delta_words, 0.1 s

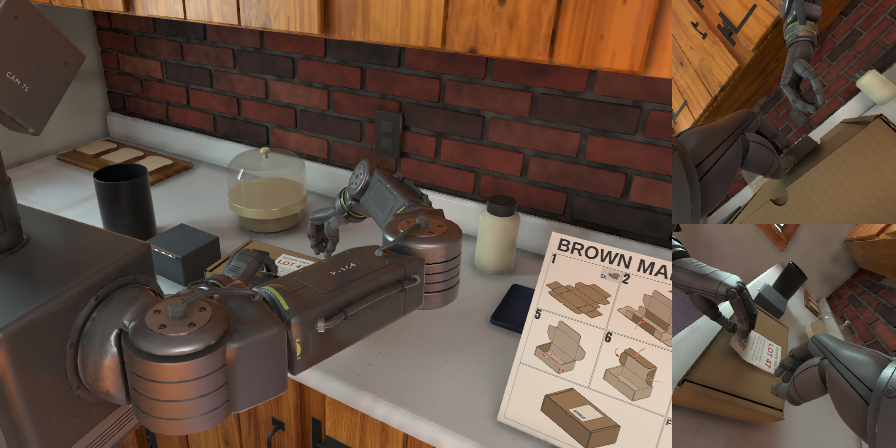R -24 556 965, -6 100 6, -71 -9 70, 7, tips 12 29 104, 18 49 105, 3 49 105, -11 50 102, -23 52 91. L -123 592 945, 40 59 70, -29 81 -51, 0, tips 13 -34 104, 18 -44 105, 3 -44 105, -11 -41 101, -23 -40 92. Base. Camera 1589, 0 46 89, 100 0 0

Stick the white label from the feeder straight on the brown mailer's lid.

R left 38 down 18 away 29 tipaway 0 close 1t500500500i500500500m500500500r500501500l500500500 L left 1 down 1 away 1 tipaway 0t501492497i499506498m500503499r500500500 B500500500
